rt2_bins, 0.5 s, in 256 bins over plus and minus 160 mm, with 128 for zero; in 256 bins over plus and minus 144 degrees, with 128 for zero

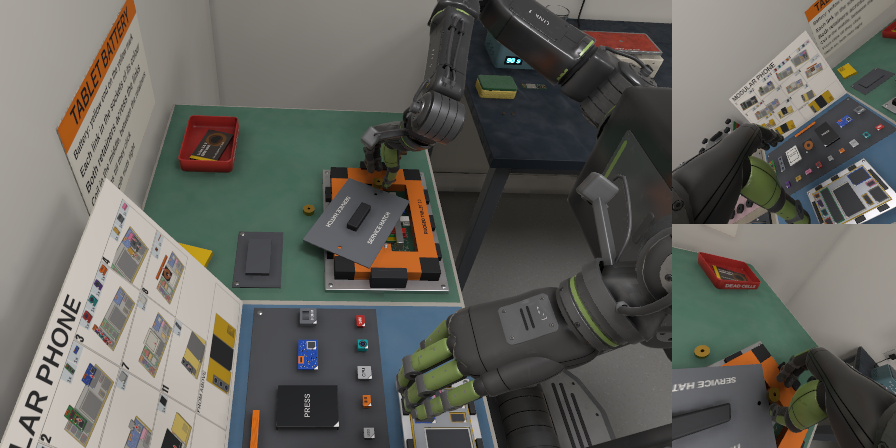R 422 -214 56, 0 -1 -100, 37 -93 0, 31, tips 15 24 125, 24 70 125, 6 69 125, -10 41 66, -22 39 59. L 409 296 248, 0 0 -100, -100 0 0, 96, tips 15 12 123, 21 -106 124, 4 -106 125, -13 -107 122, -28 -104 102. Base. Camera 575 534 710, -7 -68 -73, -100 3 7

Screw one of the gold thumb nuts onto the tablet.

0 129 129 123 129 128 108 180 128 130 128 128 127 128 128 127 128 128 128 128 128 128 128 128 128 128 128 128 128 0 128 128 128 128 128 128 128 128 128 128 128 128 128 128 128 128 128 128
